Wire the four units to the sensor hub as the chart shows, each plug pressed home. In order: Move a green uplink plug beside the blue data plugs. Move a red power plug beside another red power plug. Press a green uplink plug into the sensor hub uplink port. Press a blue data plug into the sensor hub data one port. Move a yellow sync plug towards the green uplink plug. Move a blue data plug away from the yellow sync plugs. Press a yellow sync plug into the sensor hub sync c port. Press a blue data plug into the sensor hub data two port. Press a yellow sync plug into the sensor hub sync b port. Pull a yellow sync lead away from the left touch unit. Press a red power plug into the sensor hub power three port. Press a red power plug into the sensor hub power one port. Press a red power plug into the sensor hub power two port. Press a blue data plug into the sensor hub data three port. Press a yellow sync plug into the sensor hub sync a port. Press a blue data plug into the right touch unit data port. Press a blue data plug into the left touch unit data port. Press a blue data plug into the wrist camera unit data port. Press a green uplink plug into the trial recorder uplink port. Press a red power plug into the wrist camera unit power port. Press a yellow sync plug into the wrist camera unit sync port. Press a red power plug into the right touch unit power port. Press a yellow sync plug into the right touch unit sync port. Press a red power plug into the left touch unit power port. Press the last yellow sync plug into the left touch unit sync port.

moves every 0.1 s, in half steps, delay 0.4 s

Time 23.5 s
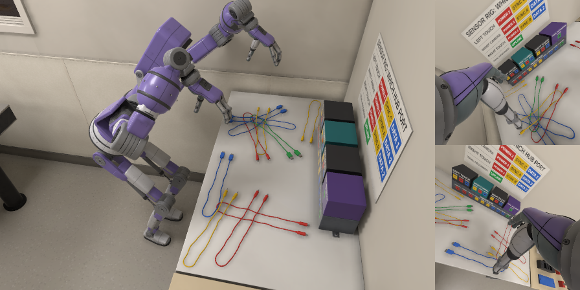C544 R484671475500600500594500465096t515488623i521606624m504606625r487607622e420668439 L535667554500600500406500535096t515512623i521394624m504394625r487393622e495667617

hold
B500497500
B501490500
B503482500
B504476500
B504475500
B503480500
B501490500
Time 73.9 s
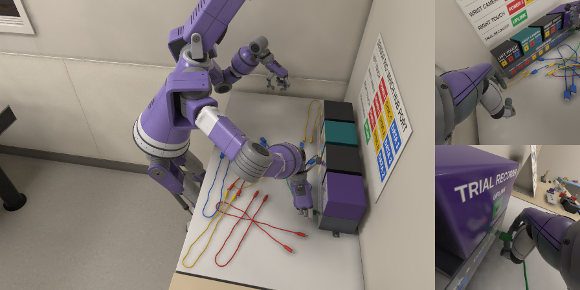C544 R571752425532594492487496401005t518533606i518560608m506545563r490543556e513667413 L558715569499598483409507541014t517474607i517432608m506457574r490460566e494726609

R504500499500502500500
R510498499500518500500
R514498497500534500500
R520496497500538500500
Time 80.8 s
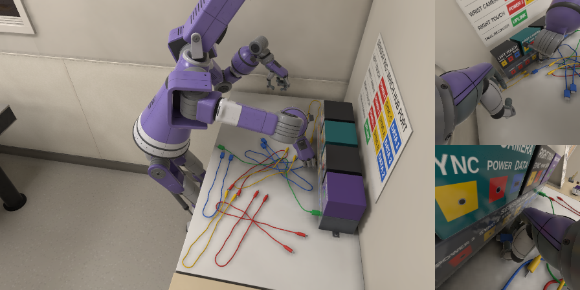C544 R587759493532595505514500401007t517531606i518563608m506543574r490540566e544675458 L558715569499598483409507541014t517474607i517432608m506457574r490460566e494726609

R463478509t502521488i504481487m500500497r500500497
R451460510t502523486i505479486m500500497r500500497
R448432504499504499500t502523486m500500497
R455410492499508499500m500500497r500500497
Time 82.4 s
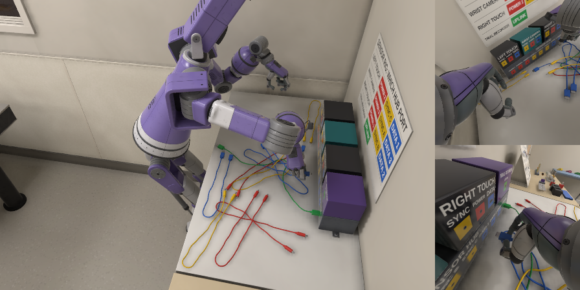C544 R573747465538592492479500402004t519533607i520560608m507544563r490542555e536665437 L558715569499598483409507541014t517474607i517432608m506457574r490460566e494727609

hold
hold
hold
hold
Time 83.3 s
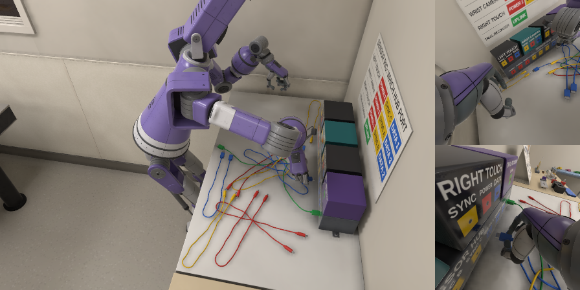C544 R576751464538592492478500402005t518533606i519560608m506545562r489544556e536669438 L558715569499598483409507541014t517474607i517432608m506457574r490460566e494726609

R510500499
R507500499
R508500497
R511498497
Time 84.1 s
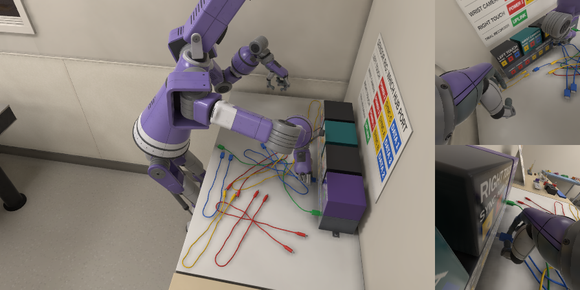C544 R579752464532594486470496405004t518533607i519560608m506545562r489544556e539670442 L557715569499598483409507541014t517474607i517432608m506457574r490460566e494726609

hold
hold
hold
hold
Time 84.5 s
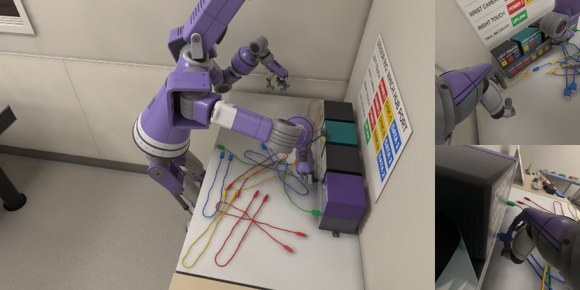C544 R580752463531594485467496406004t517533606i519560608m506545563r489544556e539671443 L557715569499598483409507541014t517474607i517432608m506457574r490460566e494726609

R508498497500504500500
R513498496500508500500
R516498496
R518498496499504499500
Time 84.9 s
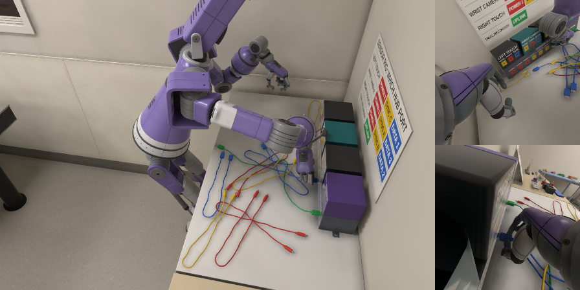C544 R580752463531594485467496406004t517533606i519560609m506545563r489544556e539671443 L557715569499598483409507541014t517474607i517432608m506457574r490460566e494726609

R520498494
R520498494
R520498494501500499500
hold
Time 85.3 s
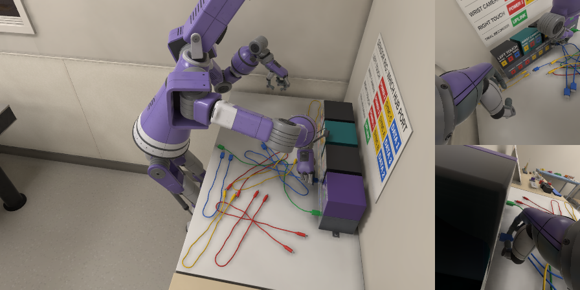C544 R581752463530594484463496407004t515533606i518560609m506545563r489544556e540671444 L557715570499598483409507541014t517474607i517432608m506457574r490460566e494726609

Rt507522486i505477483
hold
hold
R503498497t504512494i502487493
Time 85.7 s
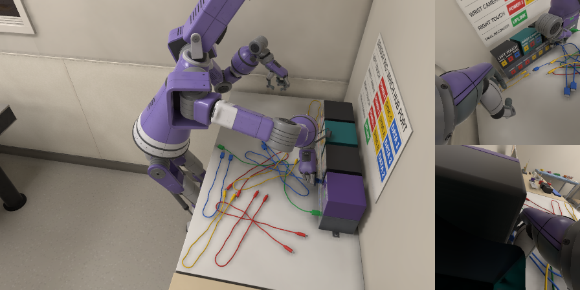C544 R583752463530594484463496407004t514534606i518561609m506545563r489544556e540671445 L557715570500598483409507541014t517474607i517432608m506457574r490460566e494726609

R497500500t501500500i501500500
R496500501t500499500i500501500
R496498501t500498500i500502500
R494492500500500500500t500497500i500502499
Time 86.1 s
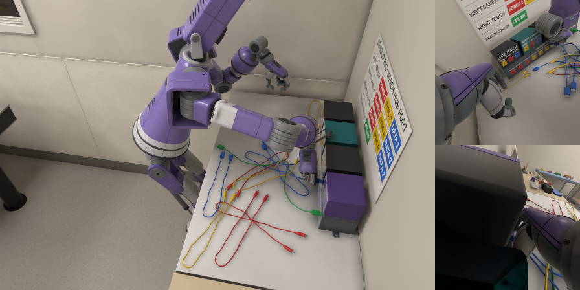C544 R583751463530594484463496407004t514534606i518561609m506545563r489544556e540671445 L557715570500598483409507541014t517474607i517432608m506457574r490460566e494726609

R493484501499500499500t500497500i500503499
R483468503499500496500t501496500i500504499m500499504r500498504
R472454506500500494500t502498500m500499506r500499505
R456442510503500494500t503499500m500500506r501499505
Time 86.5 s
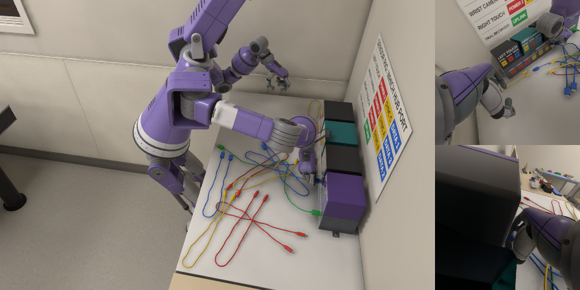C544 R583751463531594484463496407006t514532607i518562610m506545563r489544556e540671444 L558715569499598483409507541014t517474607i517432608m506457574r490460566e494726609

R446436511503500494500i499500500m500500506r501499505e487456476
R446444511501500496500m500499505r500499504e491450486
R456458510m500499504r500498504e494462492
R475478506500502500500i500499499r500499503
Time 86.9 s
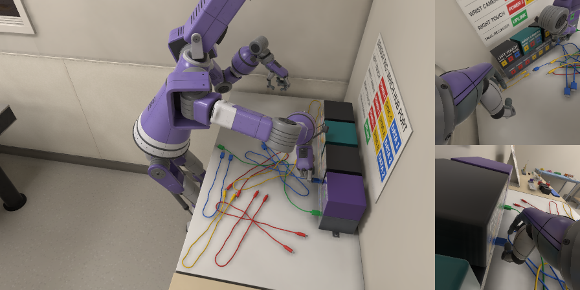C544 R579745463533593484463497407012t515528607i518566608m506544566r489542559e538668441 L558715569499598483409507541014t517474607i517432608m506457574r490460566e494727609

Rm500500501
Rm500500501
hold
R500500500 B499500500
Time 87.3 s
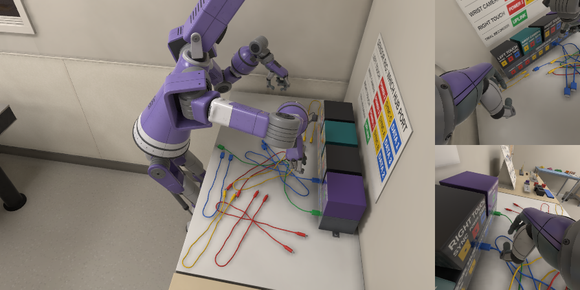C544 R568733466537592485463500407011t517528607i517566608m506543573r490541564e536659437 L557715570499598483409507541014t517474607i517432608m506457574r490460566e494726609

B492502500
B481506500
B467510499
B454513499
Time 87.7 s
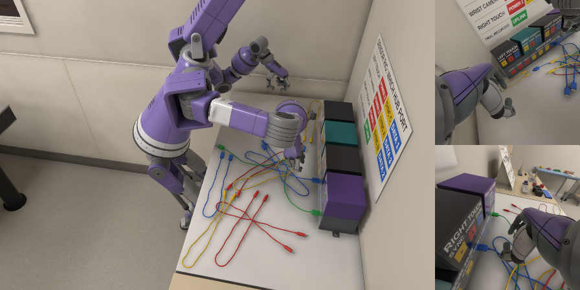C544 R568733466537592485462499407011t517528607i517566608m506543574r490540566e536659437 L558715569499598483409507541014t517474607i517432608m506457574r490460566e494726609

B444515499
B440516500
B439517500
B441517500
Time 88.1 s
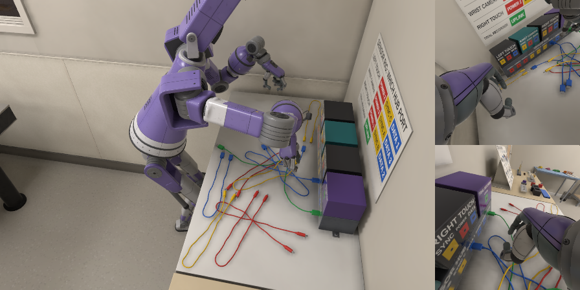C544 R562733467536592485462499407011t517528607i517566608m506543574r490540566e529659438 L552716571499599483409506541014t517474607i517432608m506457574r490460566e487726610

B448515499
B456513499
B467509499
B482505500
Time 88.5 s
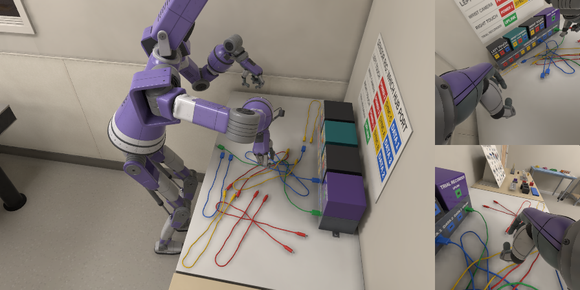C544 R536733473536592485462499407011t517528607i517566608m506543574r490540566e504659444 L526715576499599483409506541014t517474607i517432608m506457574r490460566e462726616

hold
hold
hold
hold
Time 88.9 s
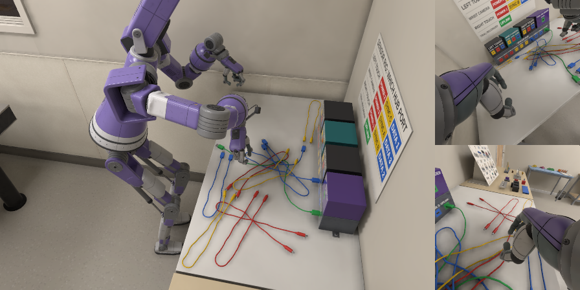C544 R516732477537592484462499408011t517528607i517566608m506543574r490540566e485659448 L506715581500598483409507541014t517474607i517432608m506457574r490460566e443726620

hold
hold
hold
R508502503500488500500
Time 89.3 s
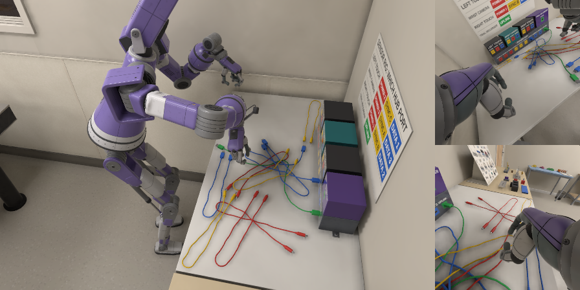C544 R516733477536592484462499408011t517528607i517566608m506543574r490540566e483659449 L506715581499598483409506541014t517474607i517432608m506457574r490460566e442726621

R516502507501474501500
R530502516500458503500
R545504523500446503500
R559506528501440501500
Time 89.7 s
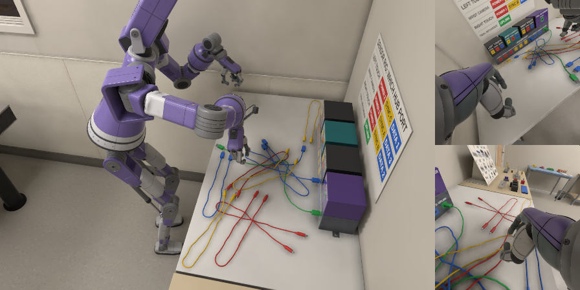C544 R516733478536592485463499407011t517528607i517566608m506543574r490540566e483659449 L506715581499598483409507541014t517474607i517432608m506457574r490460566e442726621

R567506532501438501500
R569504535500436503500
R569504535500436503500e497486497
R571504534500436500500e497488497
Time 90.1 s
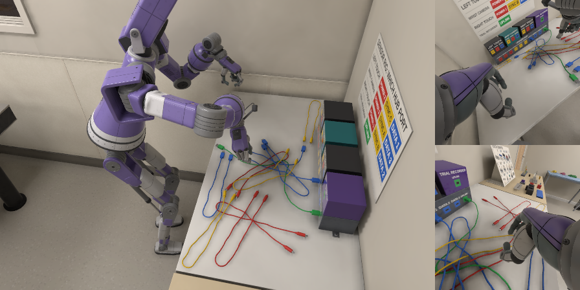C544 R521733481538592495488499401011t517528607i517566608m506543574r490540566e483657448 L505715581499598483409507541014t517474607i517432608m506457574r490460566e442726621

R571504534500436500500e497492497
R572504535499436501500e499496499
R572506535500436503500e500508500
R571512534500436503500e500522497
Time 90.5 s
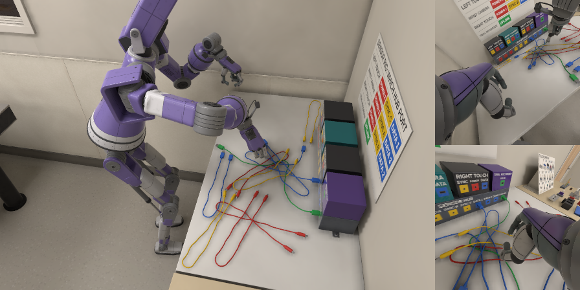C544 R537735489533593513537500407011t517528607i517566608m506543574r490540566e483655448 L505715581499598483409507541014t517474607i517432608m506457574r490460566e442726621

R565518531500440500500
R555528527500446500500
R542532520500456500500
R527538513500468500500e504536507
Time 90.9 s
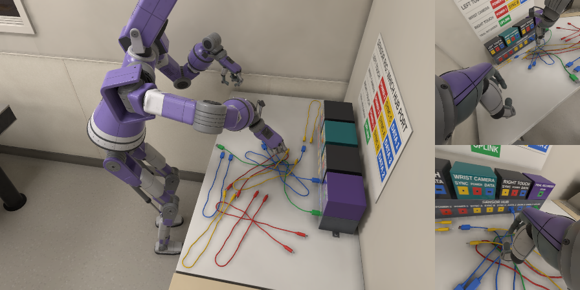C544 R550736496524594524571500429011t517528607i517566608m506543574r490540566e483655449 L505715581499598483409507541014t517474607i517432608m506457574r490460566e442726621

R514536506501480499500
R503524500501492499500
hold
hold
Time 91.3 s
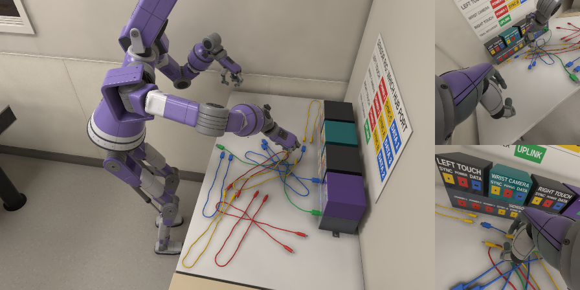C544 R561742502511595530593500464011t517528607i517566608m506543574r490540566e485661452 L505715581499598483409507541014t517474607i517432608m506457574r490460566e442726621

R501500499500500500500
hold
hold
R503506511500502500500
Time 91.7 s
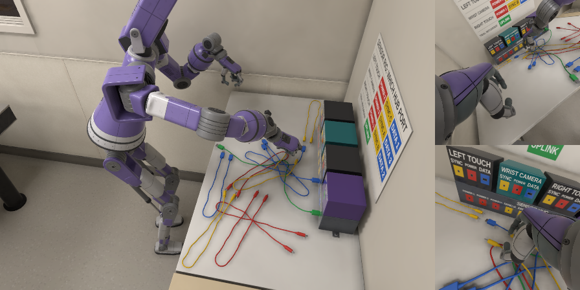C544 R562746503510595531595500470011t517528607i517566608m506543574r490540566e485664451 L505715581499598483409507541014t517474607i517432608m506457574r490460566e442726621

R504512521500504500500
R507520533500506500500
R509526537500508500500
R509534534500508500500
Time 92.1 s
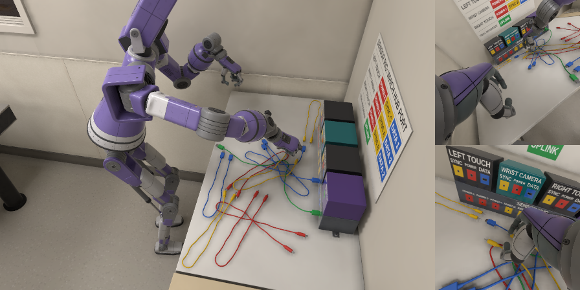C544 R562746503510595531595500470011t517528607i517566608m506543574r490540566e485664452 L505715581499598483409507541014t517474607i517432608m506457574r490460566e442726621

R507536527500506500500
R503534517
R501528507
R501520501
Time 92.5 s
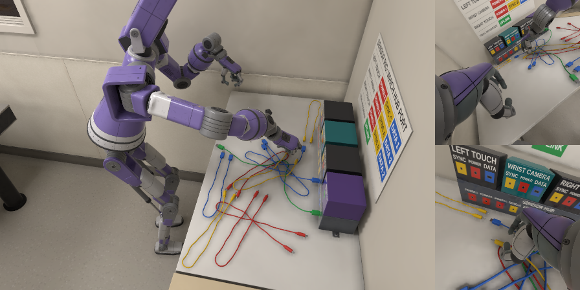C544 R564750508511595531594500466011t517528607i517566608m506543574r490540566e488667457 L505715581499598483409507541014t517474607i517432608m506457574r490460566e442726621

R501512501
R500504500
hold
hold
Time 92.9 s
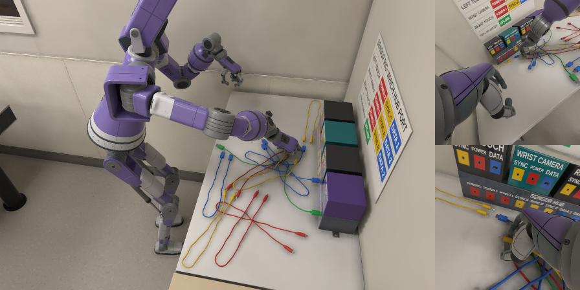C544 R565757512511595530593501464011t517528607i517566608m506543574r490540566e489672462 L505715581499598483409507541014t517474607i517432608m506457574r490460566e442726621

R500502500
hold
hold
Rm499501501
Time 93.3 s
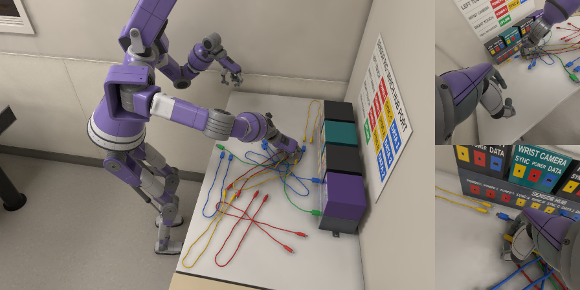C544 R565758512511595530593500464011t517528607i517566608m507543574r490540566e489673462 L505715581499598483409507541014t517474607i517432608m506457574r490460566e442726621

R500502500500506500500t500504500i500496500
R501500501501520499500t501505500i501495500m500500501
R501500504501528499500
R501502501500520500500i500495500
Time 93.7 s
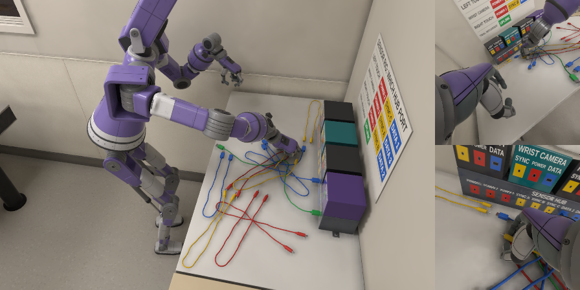C544 R565758512511595530593500464011t517528607i517566608m507543574r490540566e489673462 L505715581499598483409507541014t517474607i517432608m506457574r490460566e442726621

R501502501i500495500
Rt499501500i500495500
R500500500t500502500i501495500
R500494500t500504497i501495497m500500499
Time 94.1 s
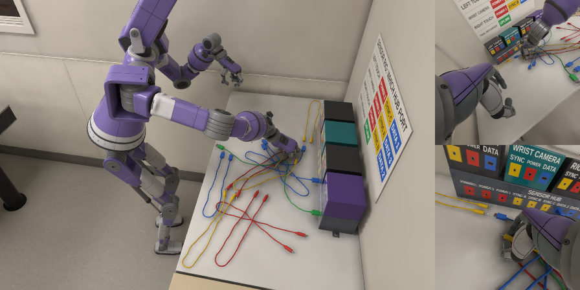C544 R565758512515594529588500453005t518532607i518562608m506543574r490540566e490675464 L505715581499598483409507541014t517474607i517432608m506457574r490460566e442726621

R501488499t502514492i503488492m500500497r500500497
R503476500t503521485i504481485
R500466500t503522486m500500497r500500497
R499462501t503522486i505480486m500500497r500500497
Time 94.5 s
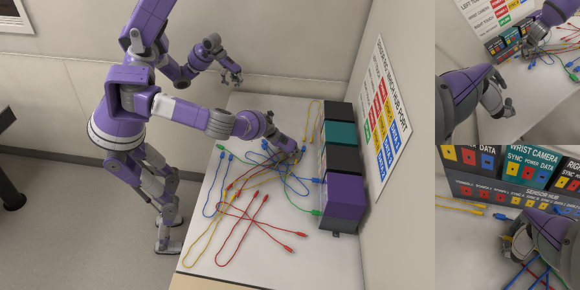C544 R565758512516595529587500451002t518533607i519557608m506543574r490540566e490675465 L505715581499598483409507541014t517474607i517432608m506457574r490460566e442726621

R500468500m500500497
R500482500i505479485m500500497r500500497
Rm500500497r500501497
hold
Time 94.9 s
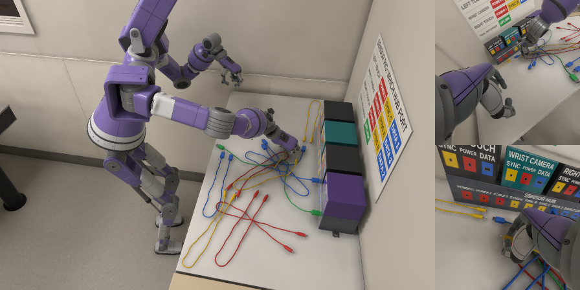C544 R565754512516595528587500451000t518536605i519556607m507543571r490540563e490672463 L505715581499598483409507541014t517474607i517432608m506457574r490460566e442726621

Rm500500497r500501497
R500496500500498500500
R497482503500496500500
R490464507500490500500m500501498r500501499e497470486
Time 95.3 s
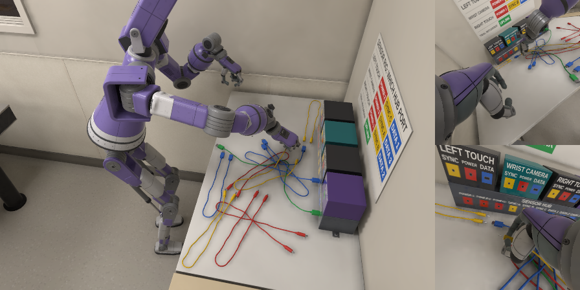C544 R565749512516594529587500451000t518536606i519556607m507543567r490541559e490670462 L505715581499598483409507541014t517474607i517432608m506457574r490460566e442726621

R468448518500480500500e491458472
R443444531500470500500e486456463
R417454550500462500500e482462462
R397470561500456500500
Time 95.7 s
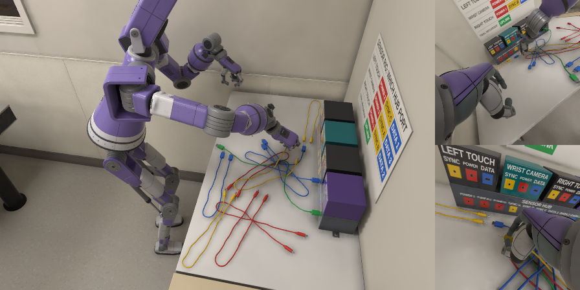C544 R565747513515594529588500453000t518536606i519556607m507544564r490542557e489667461 L506715581499598483409507541014t517474607i517432608m506457574r490460566e442726621

R388484567500454503500
R390494565500454503500
R388498567500454500500
R384502568500454500500e501498501
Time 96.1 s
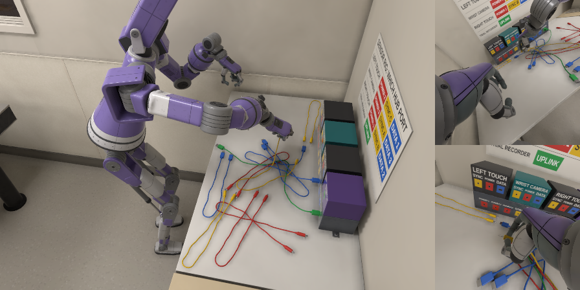C544 R551737521509594532596499474000t518536606i519556607m507544563r490543556e486659453 L505715581499598483409507541014t517474607i517432608m506457574r490460566e442726621

R386504569501454501500e507498513
R388510569500452503500e511504520
R400526567500450503500e514522525
R418542560501452501500e513544527
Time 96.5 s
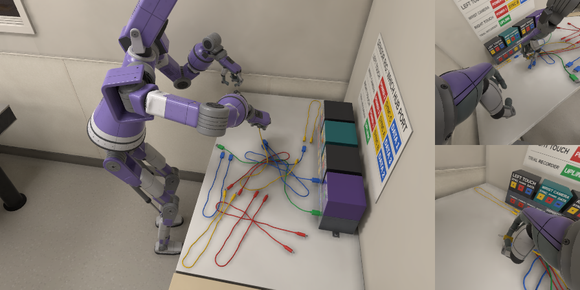C544 R528735534499595532600499506000t518536606i519556607m507544563r490543556e485659451 L505715581499598483409507541014t517474607i517432608m506457574r490460566e442726621

R459556538500464500500e506558517
R493558518500476500500e499556507
R510546504501486501500e497540503
R513528499e499518501
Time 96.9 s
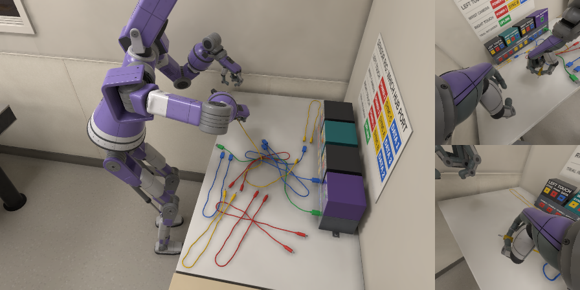C544 R508738547489595530594500535000t518536606i519556607m507544563r490543556e487661455 L505715581499598483409507541014t517474607i517432608m506457574r490460566e442726621

hold
R503504500
hold
hold
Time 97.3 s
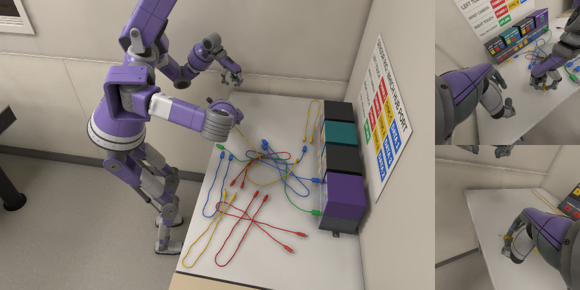C544 R503749552482595527585500553000t518536606i519556607m507544563r490543556e488671458 L506715581499598483409507541014t517474607i517432608m506457574r490460566e442726621

R500506500
R500514500e496520496
R500522500e493532496
R500526500e492532497
